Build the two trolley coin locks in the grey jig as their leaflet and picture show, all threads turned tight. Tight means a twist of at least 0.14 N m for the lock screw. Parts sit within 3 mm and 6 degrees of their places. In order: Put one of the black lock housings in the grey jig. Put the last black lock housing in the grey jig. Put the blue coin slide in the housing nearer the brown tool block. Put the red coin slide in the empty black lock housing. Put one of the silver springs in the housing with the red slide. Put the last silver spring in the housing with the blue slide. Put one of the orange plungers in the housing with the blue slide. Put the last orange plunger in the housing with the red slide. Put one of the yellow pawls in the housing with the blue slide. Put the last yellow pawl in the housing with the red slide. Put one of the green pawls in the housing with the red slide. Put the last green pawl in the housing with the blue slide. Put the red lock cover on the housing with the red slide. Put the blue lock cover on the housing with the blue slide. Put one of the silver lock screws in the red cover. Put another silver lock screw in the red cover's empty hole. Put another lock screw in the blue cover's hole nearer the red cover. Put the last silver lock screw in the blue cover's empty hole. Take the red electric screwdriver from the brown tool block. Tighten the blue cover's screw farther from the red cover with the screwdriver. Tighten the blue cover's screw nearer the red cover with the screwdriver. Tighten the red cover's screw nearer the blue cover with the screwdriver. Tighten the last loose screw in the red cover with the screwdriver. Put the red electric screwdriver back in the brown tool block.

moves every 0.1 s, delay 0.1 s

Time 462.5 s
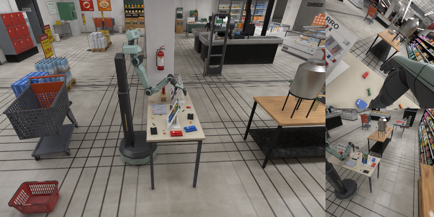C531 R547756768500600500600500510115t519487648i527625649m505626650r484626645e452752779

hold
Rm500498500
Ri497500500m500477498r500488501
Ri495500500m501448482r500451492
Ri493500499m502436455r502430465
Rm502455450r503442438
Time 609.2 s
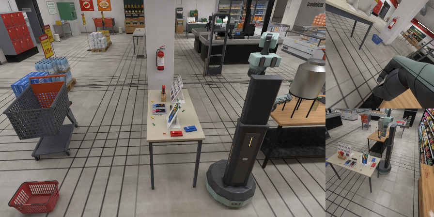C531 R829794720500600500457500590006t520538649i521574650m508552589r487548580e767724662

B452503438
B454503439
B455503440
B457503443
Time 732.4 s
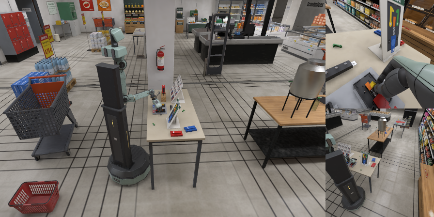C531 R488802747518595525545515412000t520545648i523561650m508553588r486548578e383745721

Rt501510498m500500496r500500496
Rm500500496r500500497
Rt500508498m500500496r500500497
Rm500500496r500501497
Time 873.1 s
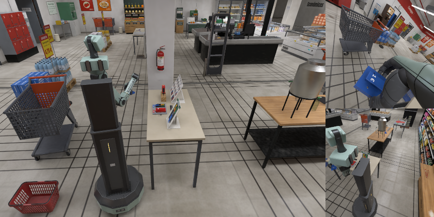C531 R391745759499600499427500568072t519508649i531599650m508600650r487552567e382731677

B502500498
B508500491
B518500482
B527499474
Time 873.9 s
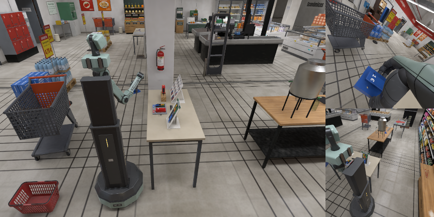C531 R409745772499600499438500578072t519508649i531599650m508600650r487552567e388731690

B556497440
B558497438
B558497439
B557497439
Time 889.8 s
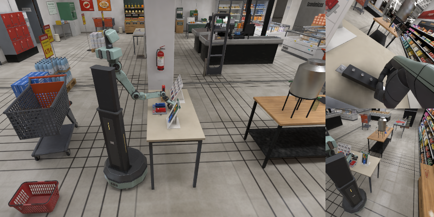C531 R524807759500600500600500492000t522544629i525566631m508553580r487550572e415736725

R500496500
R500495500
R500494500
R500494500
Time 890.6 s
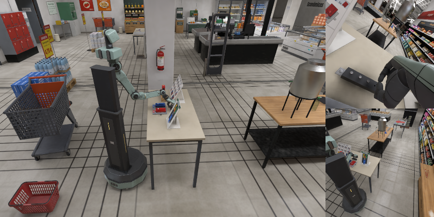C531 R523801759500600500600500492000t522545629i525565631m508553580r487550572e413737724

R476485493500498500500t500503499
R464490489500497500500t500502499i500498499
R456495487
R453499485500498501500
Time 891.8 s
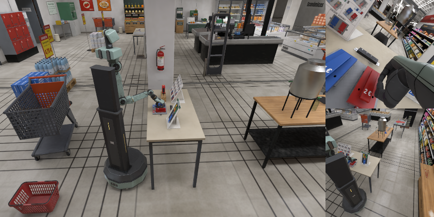C531 R489796748500600500600500499000t523547628i525563630m508553581r487550572e379745710

hold
hold
R504500502t500500499i500500499m500500502r500500501
R510500504t500496500i499505500m500499504r500500503
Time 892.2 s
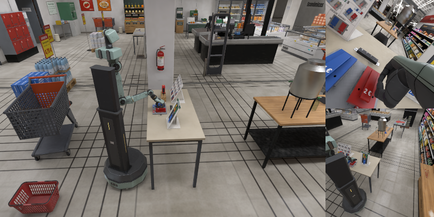C531 R489796748500600500600500499000t523547628i525563630m508552582r487549573e380745710

R516500507500501500500t500492501i499510501m500498505r500499506
R521500510i499510501m500499504
R528500513500502500500i499506500m500500503
R534500516500502500500t500498500m500502503r500500501
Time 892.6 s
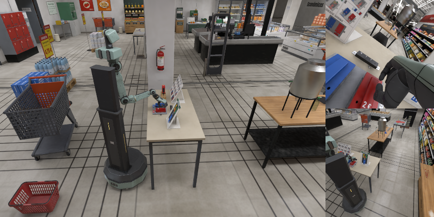C531 R496796752500600500600500497003t522540629i524573631m508551587r487548579e386745713

R536499517500502500500m500501502
R536499516500502500500m500501501
R533500515
R529500514500502499500
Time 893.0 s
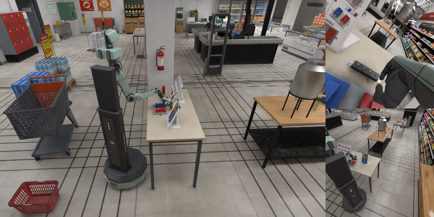C531 R512796759499600500600501494005t522538629i524574630m508552589r487548579e402741720

R524502511
R520505509
R514509506500501500500
R508511504
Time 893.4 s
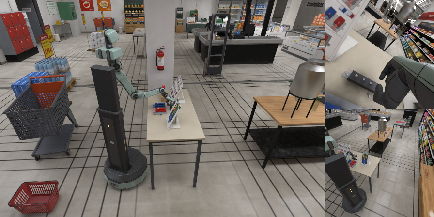C531 R523798764499600500600501492006t522538629i524574630m508552589r487548579e415736726

R503510502
R500508501
R499504500
hold
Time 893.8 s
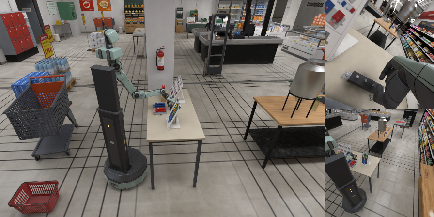C531 R524802765499600500600501492006t522538629i524574630m508552589r487548579e416735727

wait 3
R500500500
hold
hold
R500503504
R500506507
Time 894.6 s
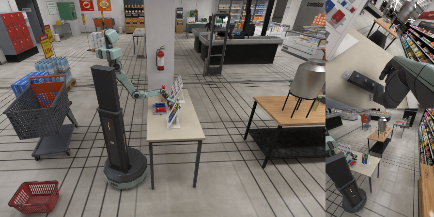C531 R524802765500600500600500492006t522538629i524574630m508552589r487548579e416735727

R500509506500501499500
R500512503
R500511500
R500506499
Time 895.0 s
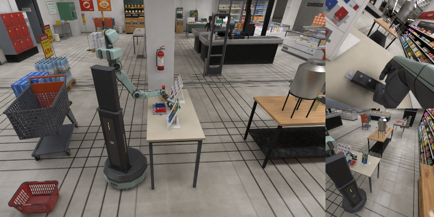C531 R524807767500600500600500491006t522538629i524574630m508552589r487548579e417734728

R500502499
hold
hold
Rt500502500i500498500
Rt500505500i501495500
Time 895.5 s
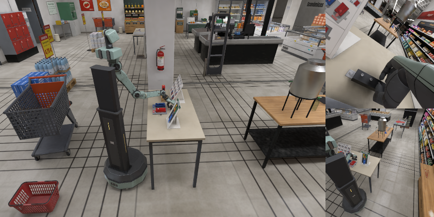C531 R524808767500600500600500491005t522538629i524574630m508552589r487548579e417734728

hold
Rt500504500i501495500
Rt500503500i500495500
Rt500498500i500495500
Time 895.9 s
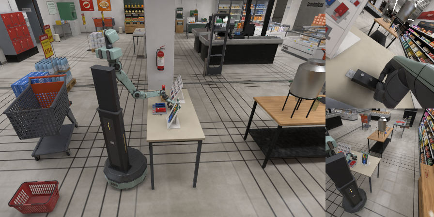C531 R524808767500600500600500491000t522543629i525568631m508552589r487548579e417734728

R500501500i500495500
Rt500501499i500499499
Rt500504498i500499498m500500497r500500497
Ri500500499m500500496r500500496
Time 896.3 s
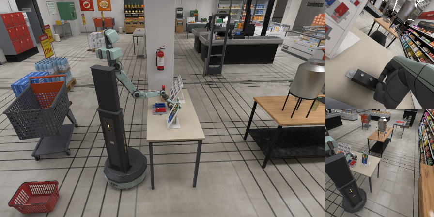C531 R524808767500600500600500491000t522543628i525565630m508552589r487548579e417734728

Rt500504499i500498499
Rt500503500i500498500m500500496r500500497
Rr500501497
Rm500500497
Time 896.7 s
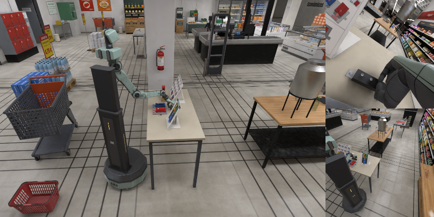C531 R524808767500600500600500491000t522544629i525566631m508553584r487548575e417734728

hold
hold
R500500500
R500498500t501503499i501498499
R500497500t501502499
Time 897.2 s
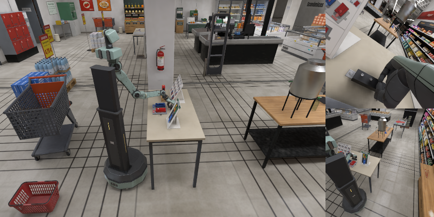C531 R524807767500600500600500491000t522544629i525566631m508552582r487549573e417734728

R500496500t501503499i501497499
R500495500
R500494500
R500493500
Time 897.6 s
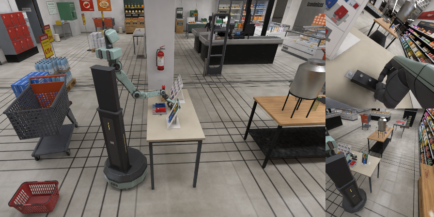C531 R524806767500600500600500491000t522544629i525565631m508552582r487549573e417735728

R500493500
R499490500500499500500
R496487499
R489485495500499500500
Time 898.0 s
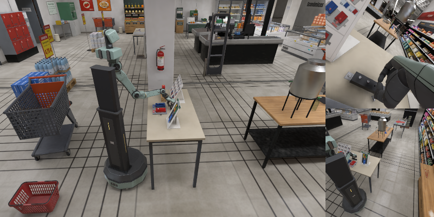C531 R524802767501600500600499492000t523544629i525565631m508552582r487549573e416735728

R481485491
R472490486500498501500
R465494482
R460498480500498500500
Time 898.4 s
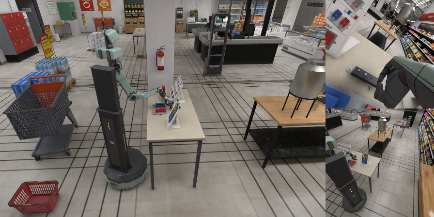C531 R514796762500600500600500494000t523544629i525565631m508552582r487549573e407739723

R458500480500497500500
R459501481i500497498
R463501482500498501500m500500499r500501499
R467501484500498501500
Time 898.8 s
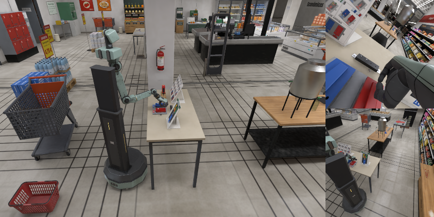C531 R494796752501600500600499498000t522544629i525565631m508552582r487550573e385745713

R471501485500498501500
R475501487m500501499r500500499
R479501490
R486506494499499500500
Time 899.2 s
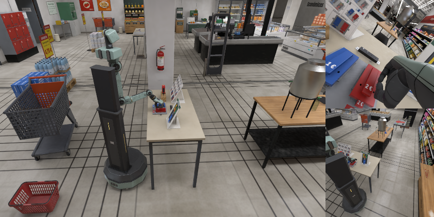C531 R483796746501600501600499500000t522544629i525565631m508553580r487550571e374746707

R494510497
R498510499500500501500
R500508500m500499501r500500501
R500504500
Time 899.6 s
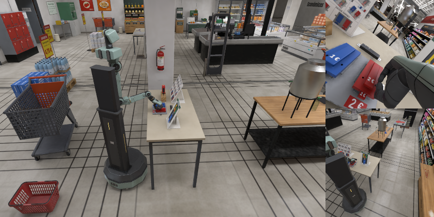C531 R481800746500600500600500500000t522544629i525565631m508553580r487550571e372746707

R500501500m500500501
hold
hold
hold
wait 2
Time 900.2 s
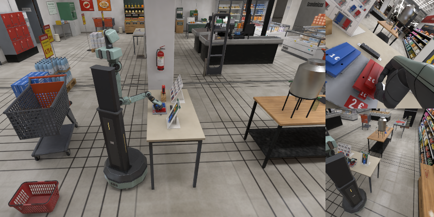C531 R481800746500600500600500500000t522544629i525565631m508553581r487550572e372746707

R500501500
R501502499
R501503499
R500503500
hold
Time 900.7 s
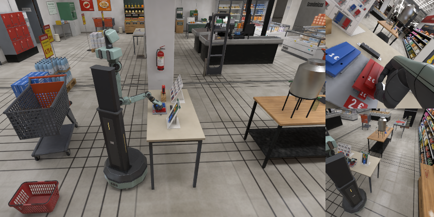C531 R482801745500600500600500500000t522544629i525565631m508553581r487550572e372746707

R500502500
R500502500
R500502500
hold
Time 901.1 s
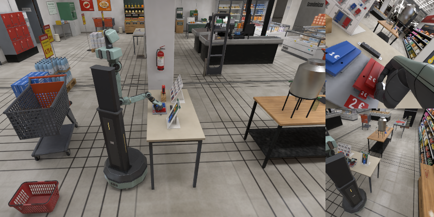C531 R482802745500600500600500500000t522544629i525565631m508553581r487550572e372746707

hold
hold
R500501500
R500502500
R500502500
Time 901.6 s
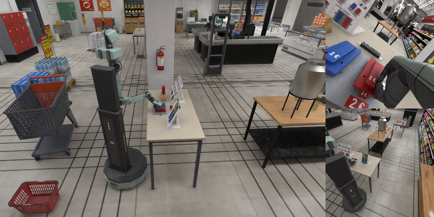C531 R482802746500600500600500500000t522544629i525565631m508553581r487550572e372746707

hold
R500501500
Rt500502499i500498499
Rt500501500i500499500
Rt500499500i500501500
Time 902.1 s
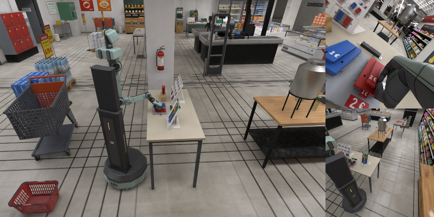C531 R482803746500600500600500500000t522543629i525565631m508553581r487550572e372746707

hold
Rt500498500i500502500
Ri500502500
Rt500497500i499504500
Rt500496500i499506500m500499504r500499504
Rt500497500m500499506r500499505
Rt500499499m500500506r500499505
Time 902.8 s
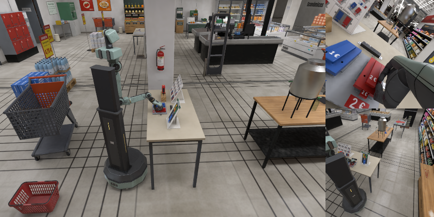C531 R482803745500600500600500500002t522540630i524570631m508553582r487550573e372746707

Rr500499504
Rm499500502
hold
R500498500m500500501
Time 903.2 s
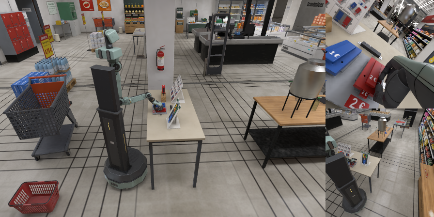C531 R482803746500600500600500500004t522539629i524573631m508552589r487548579e372746707

R500495500
R500492500
R500490500
R500489500
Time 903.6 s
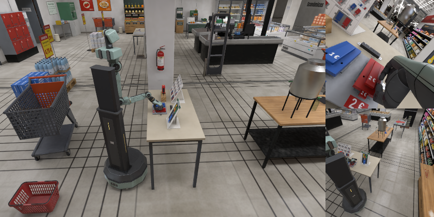C531 R482800745500600500600500500004t522539629i524573631m508552589r487548580e372746707

R500489501i500501499
R504490503
R508491505i500501500
R515494509500501500500
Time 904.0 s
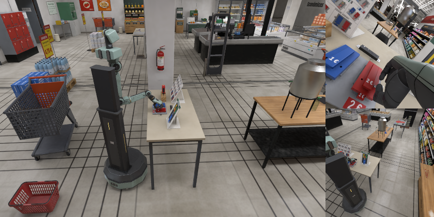C531 R482796746500600500600500500005t522539629i524574630m508552589r487548580e373746707

R522498514
R529500518500502500500
R534500521500502500500
R537499523500502500500
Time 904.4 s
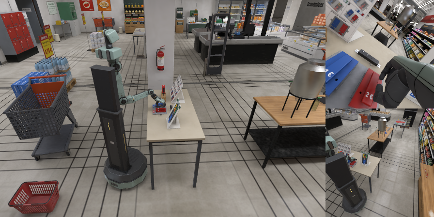C531 R493795753500600500600500498005t522539629i524574631m508552589r487548580e388745714

R538499524500502499500
R537499523500502499500
R534499522500502500500
R530499519
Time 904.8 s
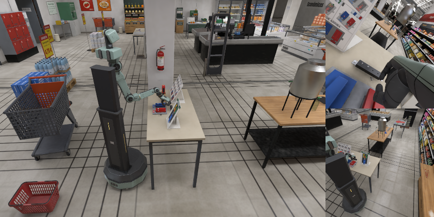C531 R508795762500600500600500495005t522539628i524574631m508552589r487548580e401742721

R526501517500501499500
R522504514501502499500
R518507511
R511511507500501499500
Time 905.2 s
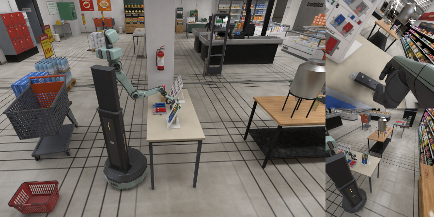C531 R520796770499600500600501493005t522539628i524574631m508552589r487548580e413736728

R505512503
R501511501
R500507500
R500503500
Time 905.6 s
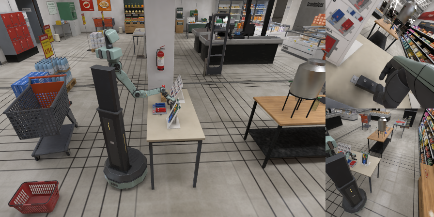C531 R523801772500600500600500492005t522539628i524574631m508552589r487548580e417734730

hold
hold
hold
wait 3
R500503504
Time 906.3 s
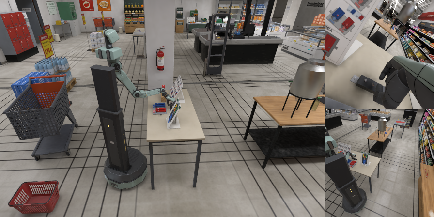C531 R523802772500600500600500492005t522539628i524574631m508552589r487548580e417734730

R501507507
R501510506
R500512503
R499511501
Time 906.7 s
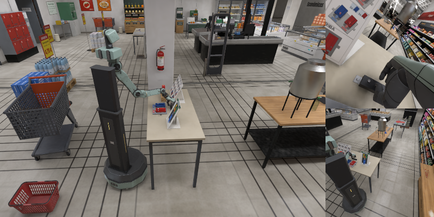C531 R524805774500600500600500492005t522539628i524574631m508552589r487548580e419733732

R500507500
hold
hold
Rt500502500i500498500
Rt500505500i500495500
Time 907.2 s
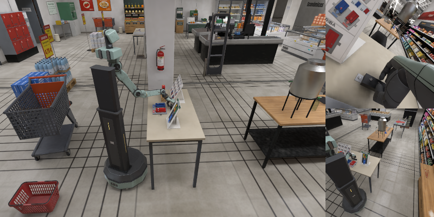C531 R524808774500600500600500492005t522539628i524574631m508552589r487548580e419732732

hold
Ri501495500
Rt500498500i501495500
Ri501495500
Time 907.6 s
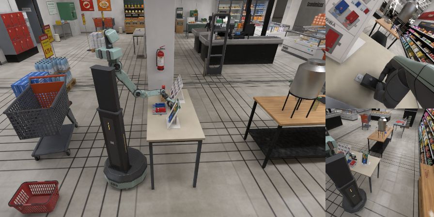C531 R524808774500600500600500492000t522543629i525568631m508552589r487548580e419732732

Ri500495500
Rt500503499i500499499m500500499r500500499
Rt500502500i500499500m500500501r500500501
Rt500501500i500499499
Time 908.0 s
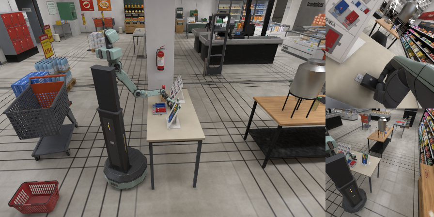C531 R524808774500600500600500492000t522542628i525564631m508552589r487548579e419732732

Rt501502499i501496498m500500498r500500498
Rm500499496r500500496
hold
Rt500503499i500497499m500500496r500500496
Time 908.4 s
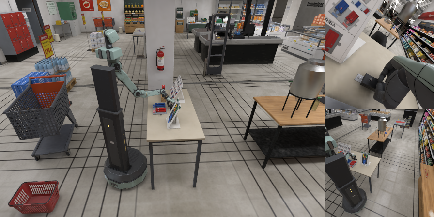C531 R524808774500600500600500492000t523542629i525564630m508552587r487548577e419732732

Rm500500496
Rm500500496r500501497
R500500500
R500498500m500501498r500501498
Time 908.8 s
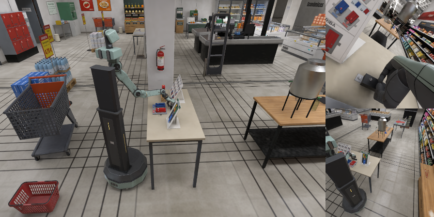C531 R524807774500600500600500492000t522542629i525564631m508552582r487549573e419732732

R499497500
R499496500
R500495500
R500494500
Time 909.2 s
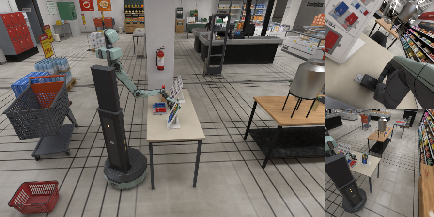C531 R524806774500600500600500492000t522542629i525563631m508553581r487550572e419733732

R500494500
R500493500
R498490499
R493487498500499500500
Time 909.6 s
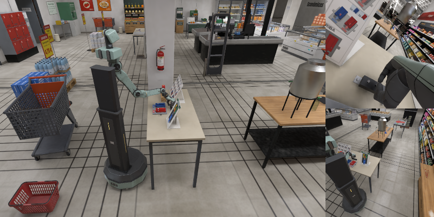C531 R524803774500600500600500492000t522542629i525563631m508553581r487549572e418733731

R484487495500498500500
R475489491500498500500
R465493487500498500500
R458497485500497501500
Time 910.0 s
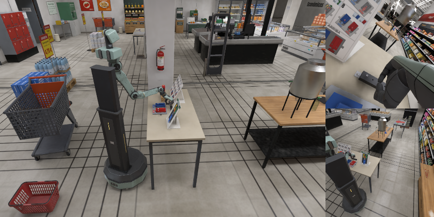C531 R515798771501600500600499494000t522542629i525563631m508553581r487550572e411737728

R456500484500497501500
R457501484500497500500
R460502485500497501500
R464501486500497501500
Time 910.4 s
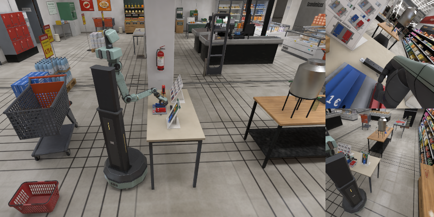C531 R496797764501600500600499499000t522542629i525563631m508553581r487549572e393744718

R470501489
R474501491499498501500
R480502493
R486504495500499501500
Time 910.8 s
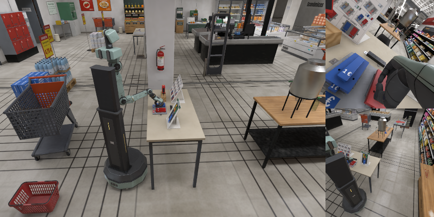C531 R482798759500600500600500503000t522542629i525563631m508553581r487549572e378745710

R493506497
R498507498
R500505500
Rt500504498m500500499r500501499
